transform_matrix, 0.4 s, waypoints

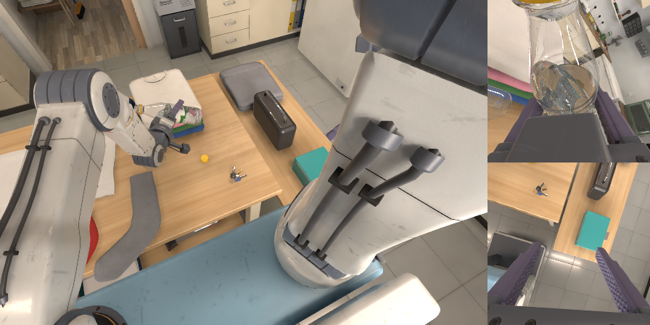R 446 -363 1287, 35 0 -94, 22 -97 8, 80. L 877 -82 1048, 81 -50 -30, -1 -52 86, 59. Camera 224 -30 1661, 50 -23 -83, -42 -91 0
right matrix: 0.910 0.220 0.351 0.446 0.235 -0.972 0.000 -0.363 0.341 0.082 -0.936 1.287; gripper: 0.080
left matrix: 0.581 -0.007 0.814 0.877 0.694 -0.519 -0.499 -0.082 0.425 0.855 -0.296 1.048; gripper: 0.059

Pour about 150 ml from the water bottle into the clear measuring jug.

left matrix: 0.575 -0.006 0.818 0.876 0.783 -0.289 -0.552 -0.093 0.240 0.957 -0.161 1.046; gripper: 0.056
